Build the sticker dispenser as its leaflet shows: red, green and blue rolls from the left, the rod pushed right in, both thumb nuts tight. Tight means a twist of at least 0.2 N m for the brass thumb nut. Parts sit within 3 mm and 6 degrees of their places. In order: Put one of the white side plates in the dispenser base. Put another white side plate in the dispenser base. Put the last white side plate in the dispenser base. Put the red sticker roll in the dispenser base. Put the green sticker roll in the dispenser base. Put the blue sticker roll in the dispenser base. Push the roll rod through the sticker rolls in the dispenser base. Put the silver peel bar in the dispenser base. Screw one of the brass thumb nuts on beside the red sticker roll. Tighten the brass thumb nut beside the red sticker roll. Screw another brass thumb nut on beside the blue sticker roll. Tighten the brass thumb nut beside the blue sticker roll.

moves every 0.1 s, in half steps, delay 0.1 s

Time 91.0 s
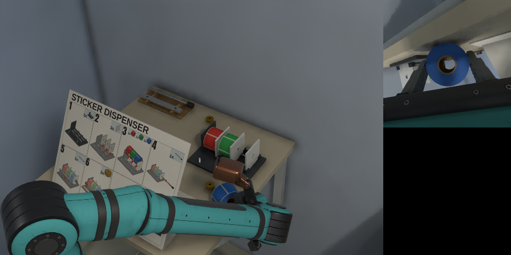C541 R512773492460550577411500454069

hold
R498500499500500500510
hold
hold
hold
hold
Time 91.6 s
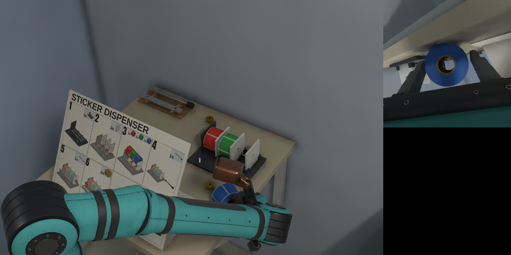C541 R511774492460550577411500454079

hold
R496498501495500497500
R495500504488500493500
R492502508473500485500
R491504513459500478500
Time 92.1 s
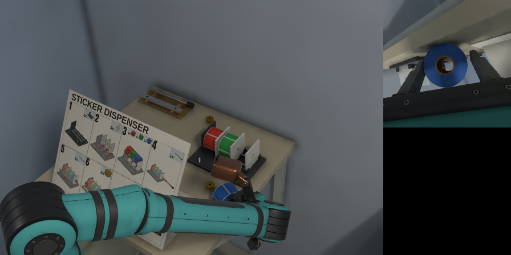C541 R511774493461554575411500454079

R490504515448500474500
R493504511444500470500
R498502505442500470500
R499500498441500468500
R502500495442500468500
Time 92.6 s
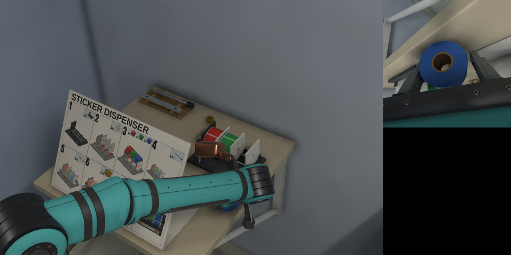C541 R510776495474584548411499454079

R502500492443500468500
R504498492444500468500
R505496493447500471500
R504496493459500476500
R502498494470500484500
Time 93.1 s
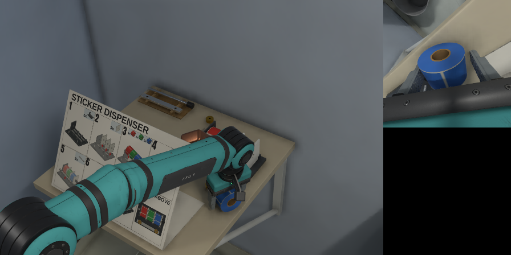C541 R510776494494599510411500454079

R501498496
hold
hold
hold
R498498499500500500460
R498498499500500500460
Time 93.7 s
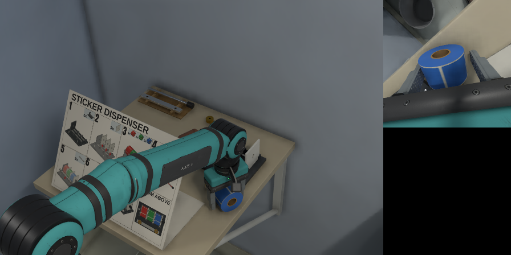C541 R511776493500600500411500454079

R498498499500500500460
R498498499500500500490
R498498499500500500490
R498498499500500500490
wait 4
R499488497
R500474500500498500500
R504454509500496500500
